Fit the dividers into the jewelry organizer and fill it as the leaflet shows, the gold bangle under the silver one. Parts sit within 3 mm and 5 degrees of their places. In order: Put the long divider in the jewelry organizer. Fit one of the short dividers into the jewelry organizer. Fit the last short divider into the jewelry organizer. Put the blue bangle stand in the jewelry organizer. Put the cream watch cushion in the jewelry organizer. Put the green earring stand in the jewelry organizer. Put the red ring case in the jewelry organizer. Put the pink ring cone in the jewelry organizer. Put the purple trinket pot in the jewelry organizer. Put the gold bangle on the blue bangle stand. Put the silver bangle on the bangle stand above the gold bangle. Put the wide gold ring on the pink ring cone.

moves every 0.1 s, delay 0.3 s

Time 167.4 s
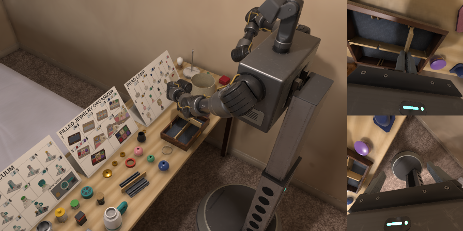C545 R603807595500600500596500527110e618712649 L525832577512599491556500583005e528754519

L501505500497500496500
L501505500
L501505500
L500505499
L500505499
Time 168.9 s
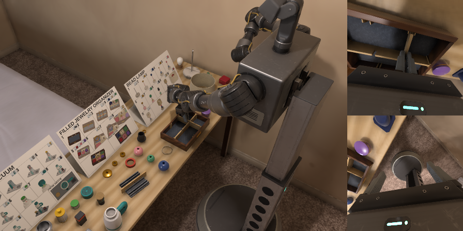C545 R603807595500600500596500527110e618712649 L525840577517598488556500583005e527749523

L500500500
hold
hold
L501500499
hold
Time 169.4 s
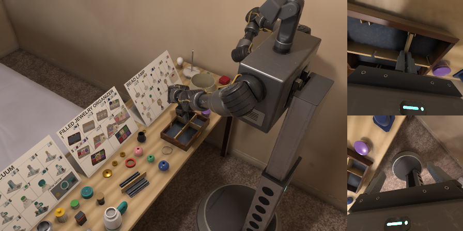C545 R603807595500600500596500527110e618712649 L525840577517598488556500583005e527748524

hold
L501493500
L501485500
L501482499
L500482499
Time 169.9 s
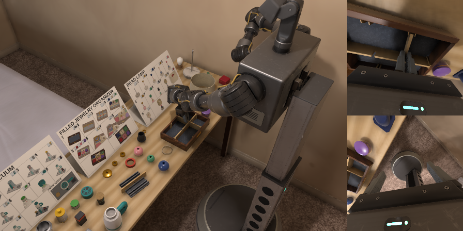C545 R603807595500600500596500527110e618712649 L525840577517598489556500583005e527749523

L500483500
L501483500
L501483500
L500485500
L500491500
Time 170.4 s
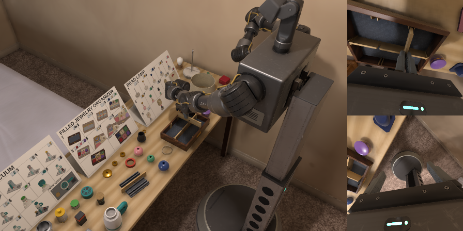C545 R603807595500600500596500527110e618712649 L525831577517598489556500583005e526750522

hold
hold
hold
hold
L499502499501500501500
L500505499502500502500
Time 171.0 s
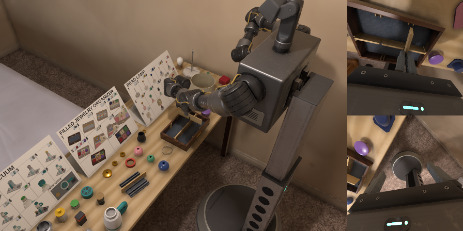C545 R603807595500600500596500527110e618712649 L525826577517598488556500583005e526748523

L500506499502500503500
L500505500502500503500
L500506500502500502500
L500506500
L500505500
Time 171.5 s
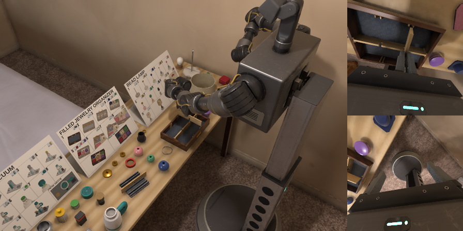C545 R603807595500600500596500527110e618712649 L525828577513599491556500583005e527751521

L500506500
L500506500
L501504499
L501504499
L501504499499500499500
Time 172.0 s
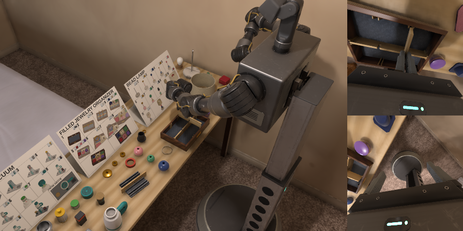C545 R603807595500600500596500527110e618712649 L525831577512599492556500583005e527753519

L500504499498500497500
L500504500497500496500
L500504500
L501504500499501499500
L500504500
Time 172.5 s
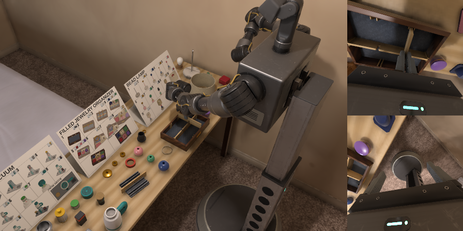C545 R603807595500600500596500527110e618712649 L525833577515598490556500583005e527752520

L500505500
L500505500
L500505500
L500505500
L500505500
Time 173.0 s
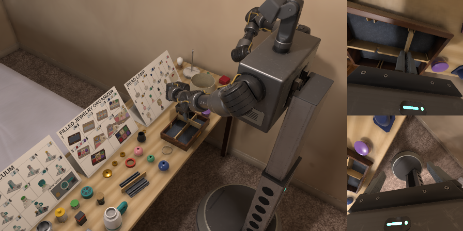C545 R603807595500600500596500527110e618712649 L525836577517598488557500582005e526749522

L500505500
L500505500
L500505500
L500505500
L500505500
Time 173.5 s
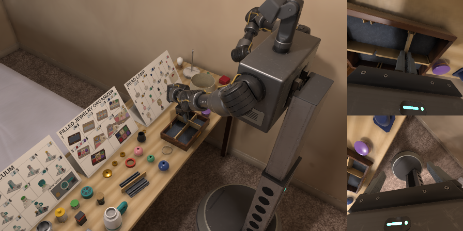C545 R603807595500600500596500527110e618712649 L525839577517598488557500582005e527748523

L500505500
L500500500
hold
hold
hold
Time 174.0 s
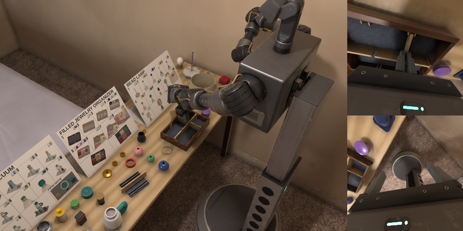C545 R603807595500600500596500527110e618712649 L525840577516598488557500582005e527747524

hold
hold
L500500500500500500515
hold
hold
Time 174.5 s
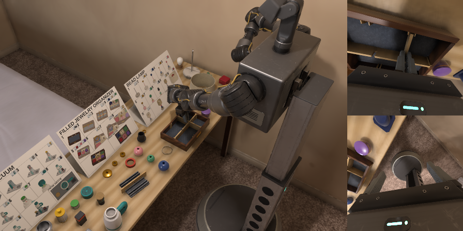C545 R603807595500600500596500527110e618712649 L525840577516598489557500582005e527748524

hold
hold
hold
L500488499500499499500
L499476497
L492473487499496501500
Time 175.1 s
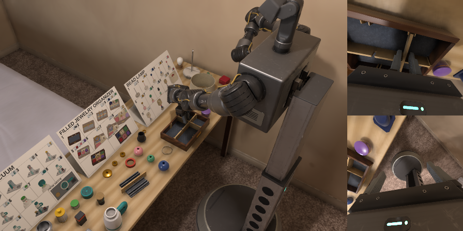C545 R603807595500600500596500527110e618712649 L525840577517598488557500582020e527748524

L486477479499493502500
L488487484499495501500e489501492
L496496494499498500500e488489503
Le488485507
Le490486507
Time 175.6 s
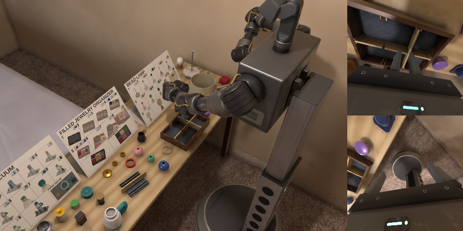C545 R603807595500600500596500527110e618712649 L523831574516598489553501585020e524752518

L500499500e491487507
Le492487506
Le493488506
Le494489505
Le494489505
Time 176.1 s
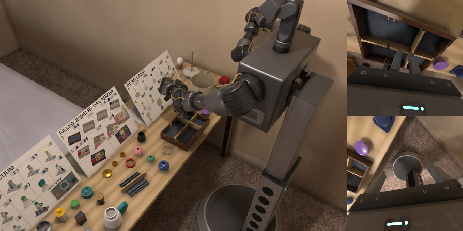C545 R603807595500600500596500527110e618712649 L521829571516598489550502587020e518746520

Le494489505
Le495489505
Le495489504
Le495489504
Le495489504
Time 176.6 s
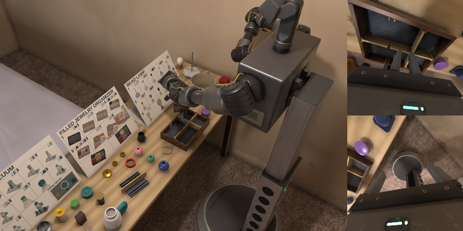C545 R603807595500600500596500527110e618712649 L521829571516598489550502587020e515740523

Le495489504
Le494488504
Le495487505
Le495486505
L496499495500498501500e489488499
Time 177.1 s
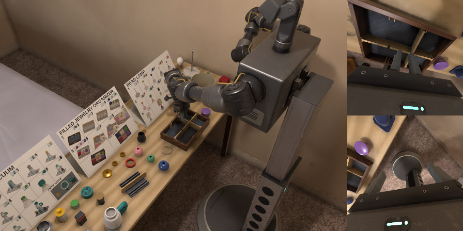C545 R603807595500600500596500527110e618712649 L521829571516598489550502587020e512734526

L485496478500492502500e468493480
L475495463499487503500
L469497457499485503500
L469499456500485503503
L471500456500485503500
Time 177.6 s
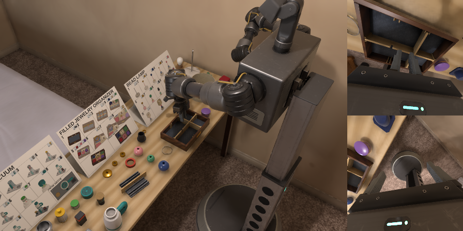C545 R603807595500600500596500527110e618712649 L518828567515598489545503589020e504727523

L472500458499485503500
L471500458499485503500
L471500459499485503500
L471500457500485502500
L471500456500485502500
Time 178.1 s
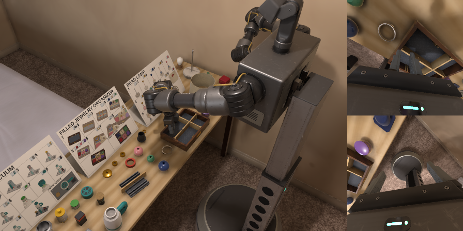C545 R603807595500600500596500527110e618712649 L502827543511599492518506598023e485728498

L471500457500485503500
L472500459500485503500
L472500458500485502500e492492459
L471500458500485502503
L470500458500485503500
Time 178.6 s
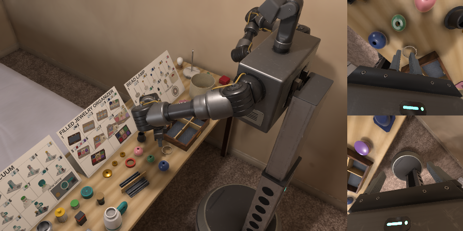C545 R603807595500600500596500527110e618712649 L486827520508600495488506599023e476727472

L471501456500484503500
L471500457501485502500
L471500457501485502500
L471501458501485503500
L472502460501485503500
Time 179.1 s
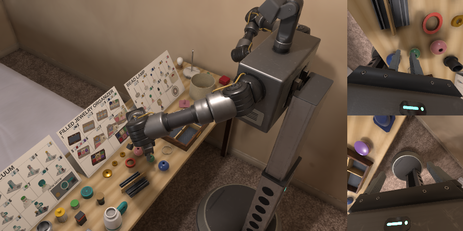C545 R603807595500600500596500527110e618712649 L470828497504600497460505591026e474723450

L475505463501487502500
L480509471501490501500
L488512483500493501500e502502497
L495513493
L498507499
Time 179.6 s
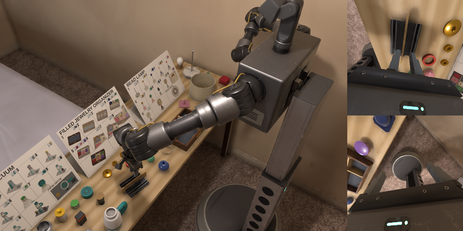C545 R603807595500600500596500527110e618712649 L455829474501600499436501577026e476720433

L500502499500500500500
hold
hold
L500511500
L500522500
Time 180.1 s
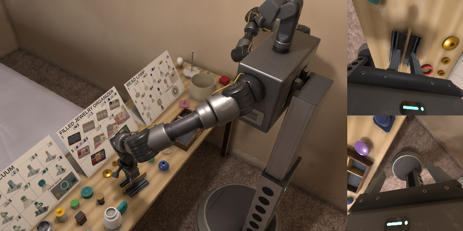C545 R603807595500600500596500527110e618712649 L452834469500600499432501573026e477722433

L501523501
L500516500
L500508499
hold
L501500500
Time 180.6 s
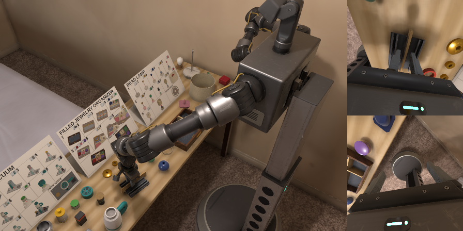C545 R603807595500600500596500527110e618712649 L452841469501600500432501573026e478726436

L500500501500500500474
hold
hold
hold
hold
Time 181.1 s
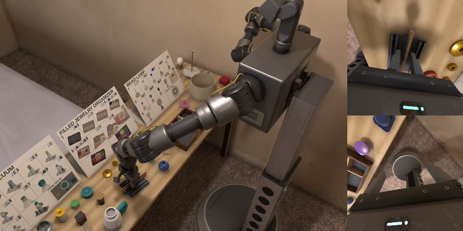C545 R603807595500600500596500527110e618712649 L452843469500600500431501573022e478728437

hold
L501487500
L501474500
L500464499
L501460501
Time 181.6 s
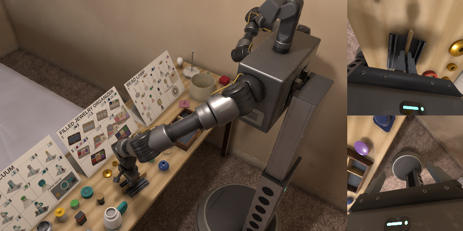C545 R603807595500600500596500527110e618712649 L452843469500600500431501573005e478728437

L506461508500503500500
L512466517500508500500
L519475528500512500500e494488507
L525484538500515499500e492494520
L528492543500517499500
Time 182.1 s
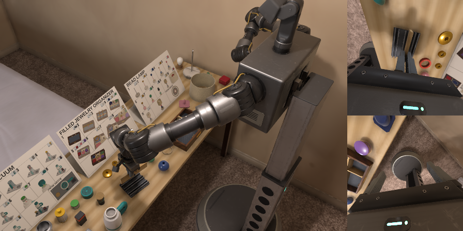C545 R603807595500600500596500527110e618712649 L453822472499600500434500575005e476717429

L528497542500518500500
L529499543500519500500
L530500543500518500500
L529500542500518500500
L529500543500518499500
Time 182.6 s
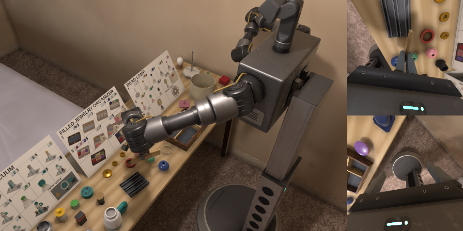C545 R603807595500600500596500527110e618712649 L467816493500600500460500592005e473715439

L529500542500518500500
L529500543500518500500e503504546
L529500543500518500500
L530500543500518500500
L529500542500518500500
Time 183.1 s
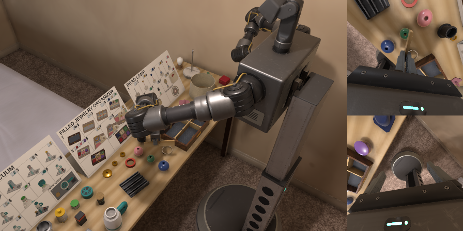C545 R603807595500600500596500527110e618712649 L483816516500600500494500600005e472720460

L529499543500519500500
L529500543500518500500
L529501542500517500500
L528504540501517500500
L525509537501516500500
